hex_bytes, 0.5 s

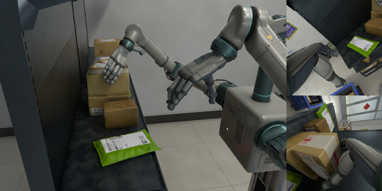R -144 359 967, -64 77 2, 8 9 -99, 93, tips 11 -24 115, 21 116 112, 4 112 119, -12 110 116, -28 105 96. L 124 271 545, 0 100 0, 99 0 13, 93, tips 15 10 122, 21 -103 119, 4 -105 123, -13 -106 119, -28 -102 98. Camera 534, 0 43 90, 100 0 0

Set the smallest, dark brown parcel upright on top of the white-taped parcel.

73482E5BA7E77FA7EE0008178368198007C98217FF8057F480080F7F97FF82B7E0800800800800800800000800800800800800800800800800800800800800800800
